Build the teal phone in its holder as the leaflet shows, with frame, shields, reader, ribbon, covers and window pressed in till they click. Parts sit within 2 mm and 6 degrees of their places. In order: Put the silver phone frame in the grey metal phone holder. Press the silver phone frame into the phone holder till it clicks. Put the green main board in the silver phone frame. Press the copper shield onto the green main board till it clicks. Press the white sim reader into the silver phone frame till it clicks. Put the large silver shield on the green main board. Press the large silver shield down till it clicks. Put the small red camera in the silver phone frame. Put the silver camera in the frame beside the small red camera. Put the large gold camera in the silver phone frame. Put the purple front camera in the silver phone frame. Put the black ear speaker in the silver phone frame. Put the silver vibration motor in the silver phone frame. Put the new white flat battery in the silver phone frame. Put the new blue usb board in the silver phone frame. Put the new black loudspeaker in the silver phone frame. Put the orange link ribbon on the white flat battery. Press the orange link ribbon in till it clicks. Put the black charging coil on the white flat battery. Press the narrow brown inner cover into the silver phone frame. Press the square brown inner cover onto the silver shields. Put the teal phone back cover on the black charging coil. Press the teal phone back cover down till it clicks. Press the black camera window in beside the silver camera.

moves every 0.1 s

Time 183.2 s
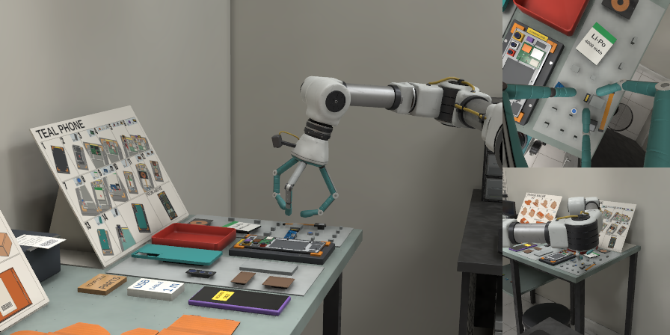C511 R524611675471596501528507596039t500474667i523513667m478513667e626548711

R500498502527444501500e499496500
R501499501527447500500
R501499501526450499500
R501499501524454498500
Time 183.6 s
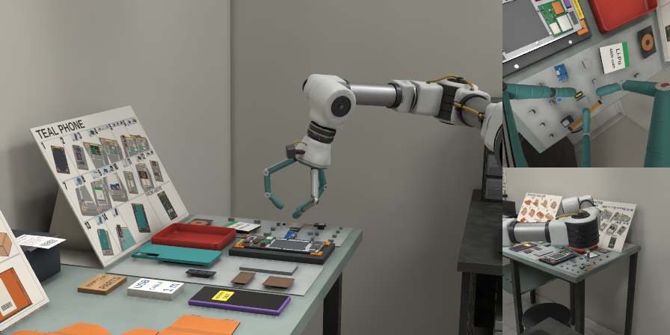C511 R524611677468594512469478593039t500474667i523513667m478513667e625547711

R501499501522458497500
R501499501520463496500
R501499501518468496500
R500499500515473496500
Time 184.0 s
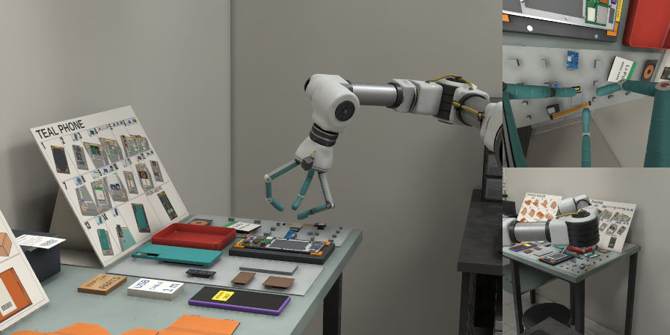C511 R524611678466593518437464569039t500474667i523513667m478513667e624546711

R500499500512479497500e500496500
R500500499509485498500
R501501499506491499500
R501502499503495499500
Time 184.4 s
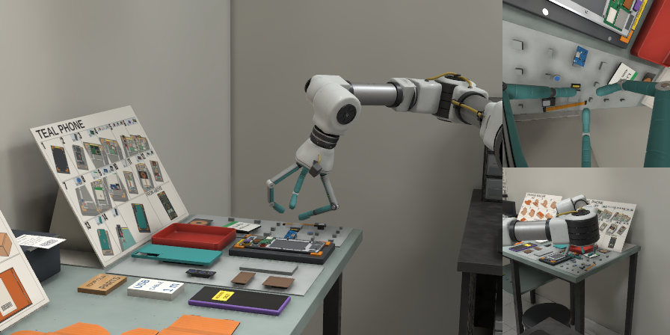C511 R524612678466591522424459550039t500474667i523513667m478513667e623545711

R501502499
R501502499
hold
hold
